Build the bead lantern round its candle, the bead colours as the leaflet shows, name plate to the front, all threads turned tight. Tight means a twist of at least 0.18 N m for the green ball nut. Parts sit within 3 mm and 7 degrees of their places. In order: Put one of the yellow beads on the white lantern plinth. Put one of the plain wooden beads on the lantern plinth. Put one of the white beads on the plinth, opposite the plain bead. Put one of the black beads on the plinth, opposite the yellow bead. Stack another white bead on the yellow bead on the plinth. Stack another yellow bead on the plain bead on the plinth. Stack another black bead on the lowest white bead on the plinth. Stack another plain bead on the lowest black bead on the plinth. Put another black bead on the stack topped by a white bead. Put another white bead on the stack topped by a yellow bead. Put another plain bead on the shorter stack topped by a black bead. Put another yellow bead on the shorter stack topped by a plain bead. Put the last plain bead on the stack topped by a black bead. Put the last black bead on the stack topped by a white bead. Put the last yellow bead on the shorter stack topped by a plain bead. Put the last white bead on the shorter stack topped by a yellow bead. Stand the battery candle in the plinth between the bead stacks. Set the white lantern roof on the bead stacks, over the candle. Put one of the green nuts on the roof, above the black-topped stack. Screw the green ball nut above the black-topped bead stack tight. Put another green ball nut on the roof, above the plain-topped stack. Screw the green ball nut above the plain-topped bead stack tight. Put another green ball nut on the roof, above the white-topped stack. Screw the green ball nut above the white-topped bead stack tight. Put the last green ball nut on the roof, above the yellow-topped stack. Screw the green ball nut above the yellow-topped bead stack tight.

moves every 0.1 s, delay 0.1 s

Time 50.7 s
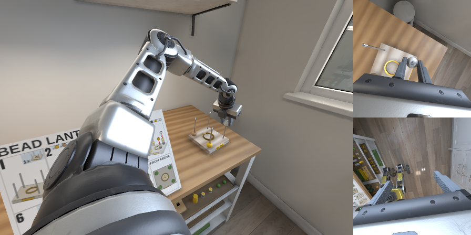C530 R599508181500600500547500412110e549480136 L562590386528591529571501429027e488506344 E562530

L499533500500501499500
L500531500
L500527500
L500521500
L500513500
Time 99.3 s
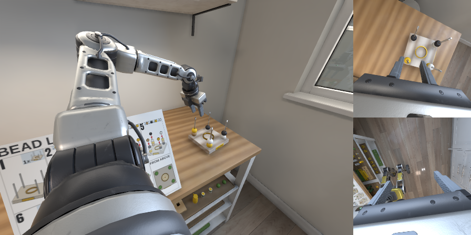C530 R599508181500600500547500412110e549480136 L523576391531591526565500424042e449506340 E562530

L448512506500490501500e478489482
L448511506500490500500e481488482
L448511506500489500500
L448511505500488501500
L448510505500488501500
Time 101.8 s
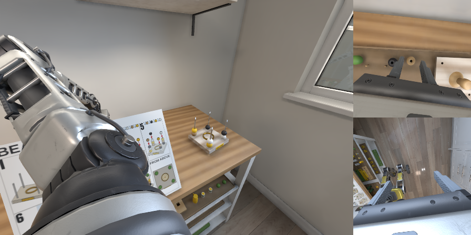C530 R599508181500600500547500412110e549480136 L397603396487591538594500533042e419510319 E562530

L500502500
hold
hold
hold
L500506500
L500513500
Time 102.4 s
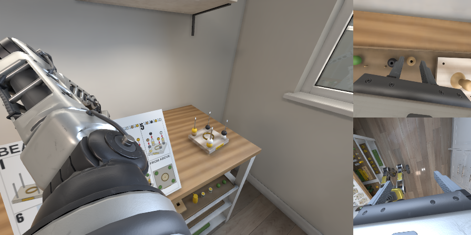C530 R599508181500600500547500412110e549480136 L397604396487591538594500533042e419511319 E562530

L500517501
L499517500
L500513500
L500507500
L500503500
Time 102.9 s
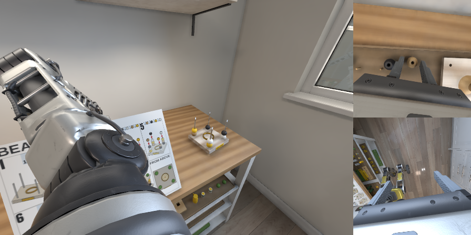C530 R599508181500600500547500412110e549480136 L397612396487591538595500533042e420515322 E562530

hold
L500500500
L500500500500500500470
hold
hold
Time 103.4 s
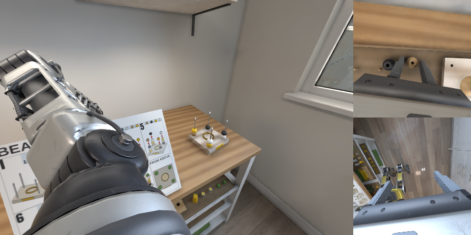C530 R599508181500600500547500412110e549480136 L397612396487591538594500533026e420515322 E562530

hold
L500499500
L500493500
L500486500
L504476500
L512468501500501500500
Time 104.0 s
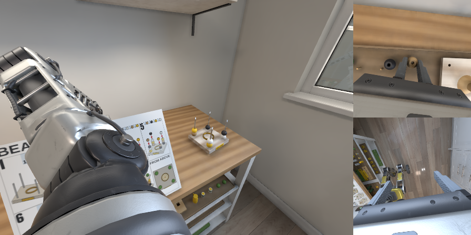C530 R599508181500600500547500412110e549480136 L397608396487591538594500533026e420511320 E562530

L525471502500504500500
L538479503500506500500
L546487504500506500500e514481503
L551492504500507499500e516484506
L552493504500507499500e520485508
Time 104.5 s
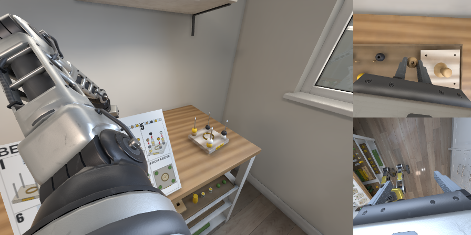C530 R599508181500600499547500412110e549480136 L413596397489591539597501526026e425501320 E562530

L552493505500507500500e521487509
L553493505500508500500e520489509
L553493504500508499500e520490509
L552492504500508499500
L552491504500509500500
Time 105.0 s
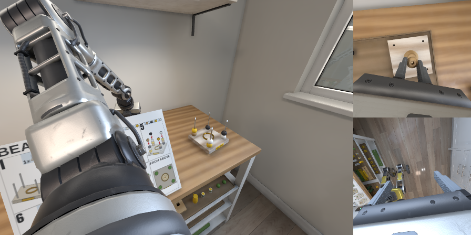C530 R599508181500600499547500412110e549480136 L445592400496591540599500510026e440492326 E562530

L552491504500509500500
L551491504500508499500
L551491505500509499500
L552490504500509500500
L552490504500509500500
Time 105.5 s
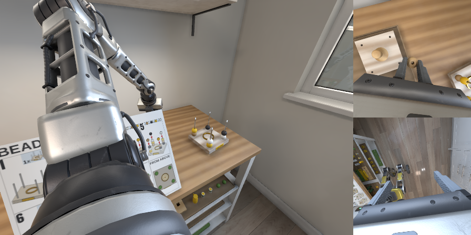C530 R599508181500600500547500412110e549480136 L471587402502591541600500495026e448490329 E562530

L551489505500509500500
L551489504500510499500
L551488504500510499500
L551488504500510500500
L551488504500510500500
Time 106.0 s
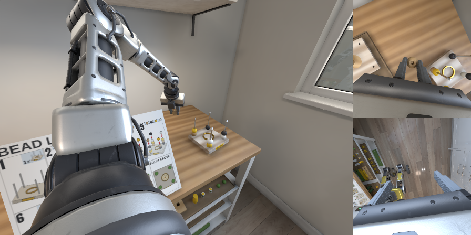C530 R599508181500600500547500412110e549480136 L500581404509591540597500477026e458492334 E562530

L551487504500510499500
L551486505500511499500
L551486505500511499500
L549487504500510499500
L543489503500510500500
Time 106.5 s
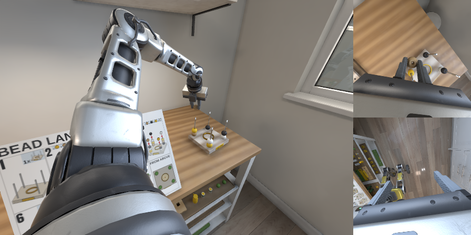C530 R599508181500600500547500412110e549480136 L528574407517592536591500458026e471497340 E562530

L536493503501508500500
L525503502501505499500
L515513501500503499500
L507515501
L502511501500501500500
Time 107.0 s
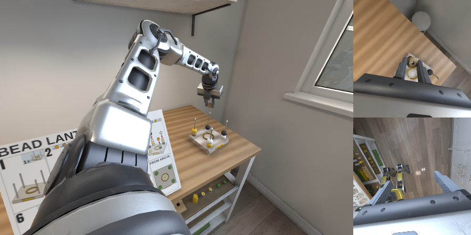C530 R599508181500600500547500412110e549480136 L546574408521592534585500447026e483502343 E562530

L500505500
hold
hold
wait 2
L500504499
L500508499
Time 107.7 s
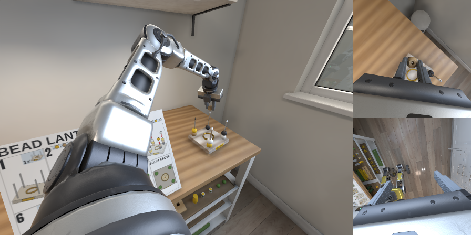C530 R599508181500600500547500412110e549480136 L546577408522591534585500447026e484503343 E562530

L500511500
L500513500
L500520500
L500527500
L500532500
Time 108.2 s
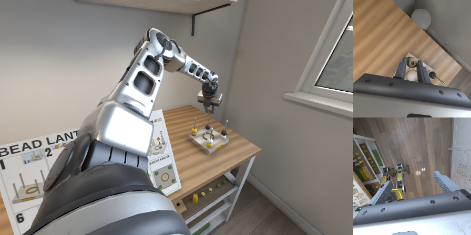C530 R599508181500600500547500412110e549480136 L546584408522592534585500447026e485505344 E562530

L500533500
L500528500
L500522500
L500515500
L500509500
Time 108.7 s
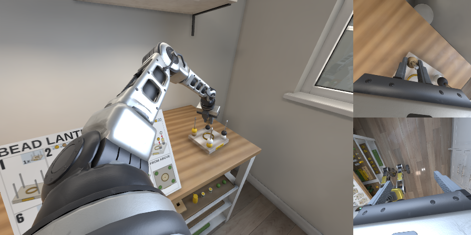C530 R599508181500600500547500412110e549480136 L546600408522592534585500447026e489513346 E562530

hold
hold
hold
L500500500500500500513
hold
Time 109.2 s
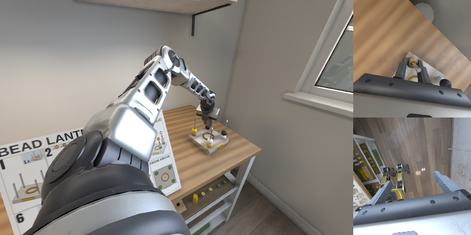C530 R599508181500600500547500412110e549480136 L546602408522591534585500447026e490514347 E562530

hold
hold
L500497499
L500490499
L499478500
L499464501
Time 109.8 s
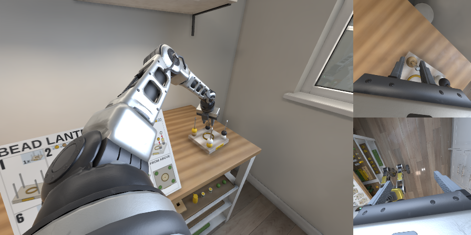C530 R599508181500600500547500412110e549480136 L546600408522591534585500447039e489512346 E562530

L494457500500498500500
L487455498500495500500
L474462497500490500503
L460476496500485500500
L451490496500481501500
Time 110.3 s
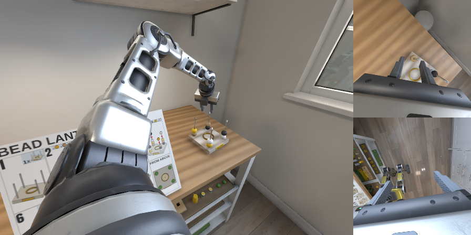C530 R599508181500600500547500412110e549480136 L537577407518591537590500456042e477497341 E562530

L447499496500480501500
L445504495500479500500
L444505495500479500500e481487488
L445504495500479501500e477492490
L445504495499479501500
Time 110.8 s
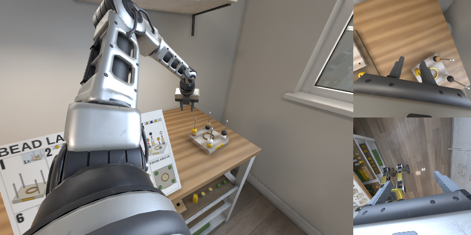C530 R599508181500600500547500412110e549480136 L510577405505591541599500490042e468490335 E562530

L445505494499479500500
L445505494500478500500e482495491
L446505494500478501500e483498493
L446507494500478501500
L446506494500477501500
